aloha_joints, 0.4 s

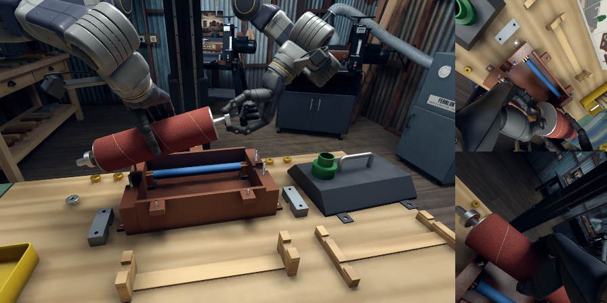R joints 20 83 -94 61 118 -103 -143, 457 -89 168, 1 24 -97, -100 -2 -1, 66, tips 17 9 125, 21 90 127, 4 89 126, -12 89 122, -28 99 105. L joints 53 54 -73 99 85 -84 125, 456 68 211, -1 -97 -24, -7 -24 97, 24, tips 28 -26 124, 22 -68 125, 6 -62 124, -10 -43 56, -22 -42 51. Torso joints 677. Base. Camera 936 -27 397, -86 16 -48, 19 98 0
[0.926, 0.935, -1.277, 1.723, 1.480, -1.457, 2.173, 0.25, 0.028, -0.026, 0.124, 0.022, -0.068, 0.125, 0.006, -0.062, 0.124, -0.010, -0.043, 0.056, -0.022, -0.042, 0.051, 0.356, 1.443, -1.637, 1.065, 2.060, -1.805, -2.493, 0.68, 0.017, 0.009, 0.125, 0.021, 0.090, 0.127, 0.004, 0.089, 0.126, -0.012, 0.089, 0.122, -0.028, 0.099, 0.105, 0.677, 0.000, 0.000, 0.000]

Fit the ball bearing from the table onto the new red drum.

[1.142, 0.760, -1.408, 1.903, 1.236, -1.190, 1.730, 0.11, 0.013, -0.057, 0.113, 0.021, -0.049, 0.119, 0.006, -0.054, 0.120, -0.011, -0.043, 0.056, -0.021, -0.042, 0.051, 0.352, 1.449, -1.634, 1.066, 2.066, -1.814, -2.492, 0.53, 0.014, 0.059, 0.109, 0.021, 0.069, 0.126, 0.005, 0.069, 0.122, -0.011, 0.081, 0.121, -0.028, 0.100, 0.105, 0.678, 0.000, 0.000, 0.000]
